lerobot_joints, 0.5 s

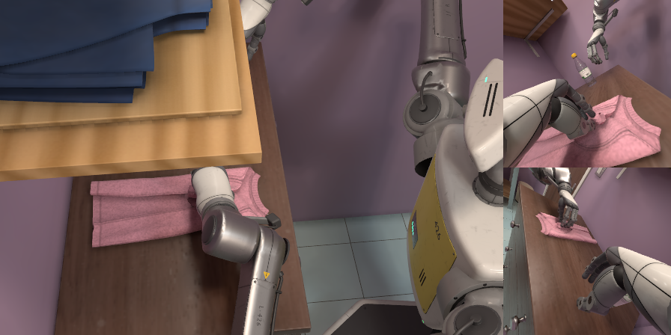R joints 51 117 -39 119 136 -52 -35, 492 -435 284, 14 3 -99, 62 78 11, 38, tips 14 24 134, 25 77 135, 6 78 135, -11 79 132. L joints 66 41 -56 129 53 -47 38, 525 -110 215, 10 -45 -89, -34 82 -45, 6, tips 17 -40 134, 26 -62 137, 7 -64 136, -12 -66 133. Torso joints 590. Base. Camera 429 588 1150, 2 -63 -77, -100 -5 1
{"right_j1.pos": 51.2, "right_j2.pos": 116.8, "right_j3.pos": -38.6, "right_j4.pos": 118.7, "right_j5.pos": 136.3, "right_j6.pos": -51.5, "right_j7.pos": -35.2, "right_grip.pos": 36, "right_thumb_x.pos": 14.1, "right_thumb_y.pos": 23.7, "right_thumb_z.pos": 134.1, "right_index_x.pos": 24.6, "right_index_y.pos": 77.3, "right_index_z.pos": 135.1, "right_middle_x.pos": 6.5, "right_middle_y.pos": 77.8, "right_middle_z.pos": 135.0, "right_ring_x.pos": -11.1, "right_ring_y.pos": 78.7, "right_ring_z.pos": 131.7, "left_j1.pos": 65.9, "left_j2.pos": 40.6, "left_j3.pos": -55.9, "left_j4.pos": 128.5, "left_j5.pos": 53.0, "left_j6.pos": -47.1, "left_j7.pos": 37.6, "left_grip.pos": 6, "left_thumb_x.pos": 16.8, "left_thumb_y.pos": -40.2, "left_thumb_z.pos": 134.1, "left_index_x.pos": 26.0, "left_index_y.pos": -61.5, "left_index_z.pos": 137.1, "left_middle_x.pos": 6.6, "left_middle_y.pos": -63.8, "left_middle_z.pos": 136.2, "left_ring_x.pos": -12.0, "left_ring_y.pos": -65.7, "left_ring_z.pos": 133.4, "t1.pos": 590.2, "forward.pos": 0.0, "left.pos": 0.0, "turn_left.pos": 0.0}

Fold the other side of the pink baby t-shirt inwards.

{"right_j1.pos": 51.2, "right_j2.pos": 116.8, "right_j3.pos": -38.6, "right_j4.pos": 118.7, "right_j5.pos": 136.3, "right_j6.pos": -51.5, "right_j7.pos": -35.2, "right_grip.pos": 37, "right_thumb_x.pos": 14.0, "right_thumb_y.pos": 23.5, "right_thumb_z.pos": 134.1, "right_index_x.pos": 25.0, "right_index_y.pos": 77.7, "right_index_z.pos": 135.1, "right_middle_x.pos": 6.5, "right_middle_y.pos": 77.8, "right_middle_z.pos": 135.0, "right_ring_x.pos": -11.2, "right_ring_y.pos": 78.3, "right_ring_z.pos": 131.7, "left_j1.pos": 68.1, "left_j2.pos": 40.8, "left_j3.pos": -56.5, "left_j4.pos": 128.2, "left_j5.pos": 55.1, "left_j6.pos": -48.9, "left_j7.pos": 37.5, "left_grip.pos": 61, "left_thumb_x.pos": 12.1, "left_thumb_y.pos": -10.3, "left_thumb_z.pos": 133.7, "left_index_x.pos": 24.6, "left_index_y.pos": -90.5, "left_index_z.pos": 135.1, "left_middle_x.pos": 6.6, "left_middle_y.pos": -91.0, "left_middle_z.pos": 135.3, "left_ring_x.pos": -10.8, "left_ring_y.pos": -91.0, "left_ring_z.pos": 131.8, "t1.pos": 590.2, "forward.pos": 0.2, "left.pos": -0.1, "turn_left.pos": 0.0}
